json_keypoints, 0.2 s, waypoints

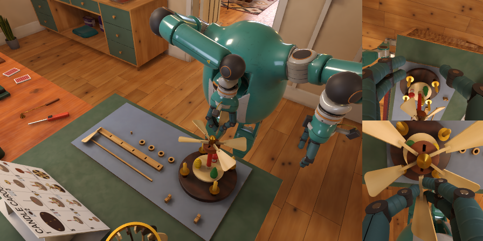R 398 94 262, 3 -3 -100, 15 -99 4, 1, tips 0 -11 145, 12 7 146, -12 7 147. L 392 366 306, 0 0 -100, 99 17 0, 50, tips 0 34 145, 12 -33 147, -12 -33 147. Base. Camera 946 321 850, -59 -41 -69, -58 81 0
{"right": {"points": [393.7, 97.9, 381.6, 396.0, 104.1, 261.3, 399.2, 83.4, 262.2], "thumb": [0.0, -11.3, 144.6], "index": [11.5, 6.7, 145.9], "middle": [-11.5, 6.8, 146.8]}, "left": {"points": [391.9, 366.1, 425.7, 425.9, 371.5, 305.6, 357.3, 359.8, 305.7], "thumb": [0.0, 34.0, 145.2], "index": [11.5, -32.7, 146.5], "middle": [-11.5, -32.7, 146.6]}, "base": [0.0, 0.0, 0.000]}

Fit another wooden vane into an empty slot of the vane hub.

{"right": {"points": [393.5, 96.4, 377.6, 395.8, 102.7, 257.4, 399.0, 82.9, 258.1], "thumb": [0.0, -6.1, 142.6], "index": [11.5, 2.6, 143.8], "middle": [-11.5, 0.8, 144.7]}, "left": {"points": [392.1, 365.1, 425.9, 426.5, 370.5, 305.9, 357.2, 358.7, 306.0], "thumb": [0.0, 34.3, 145.2], "index": [11.5, -33.3, 146.5], "middle": [-11.5, -33.3, 146.6]}, "base": [0.2, 0.6, -0.001]}
